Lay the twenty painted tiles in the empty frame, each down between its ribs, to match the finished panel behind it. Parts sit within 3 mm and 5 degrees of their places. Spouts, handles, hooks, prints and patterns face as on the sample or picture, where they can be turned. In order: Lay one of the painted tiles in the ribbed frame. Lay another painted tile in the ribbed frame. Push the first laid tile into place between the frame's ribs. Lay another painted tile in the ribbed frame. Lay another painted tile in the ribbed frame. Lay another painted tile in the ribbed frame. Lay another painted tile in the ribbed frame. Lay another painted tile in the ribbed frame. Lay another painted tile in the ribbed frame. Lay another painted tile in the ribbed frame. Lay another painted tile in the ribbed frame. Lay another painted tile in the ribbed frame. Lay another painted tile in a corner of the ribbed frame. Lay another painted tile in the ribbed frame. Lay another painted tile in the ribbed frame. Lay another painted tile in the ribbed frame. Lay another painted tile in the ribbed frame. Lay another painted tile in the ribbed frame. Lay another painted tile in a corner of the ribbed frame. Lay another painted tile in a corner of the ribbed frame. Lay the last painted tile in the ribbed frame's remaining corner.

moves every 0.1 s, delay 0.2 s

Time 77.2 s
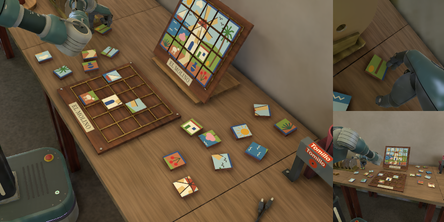C545 R431747625500600499564501577071t515504625i523590625m506590625r491540566l479539559e424689524

hold
hold
R499500492
R498500483
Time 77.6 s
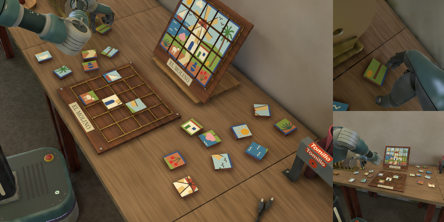C545 R432747626500600500564500577071t515504625i523590625m506590625r491540566l479539559e424690524

R495500470
R489499467e507504470
R485500490
R483500519
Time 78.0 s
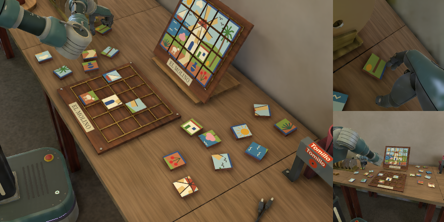C545 R431747618500600500564500576071t515504625i523590625m506590625r491540566l479539559e426691515

R485501532
R490500525
R496500512
hold
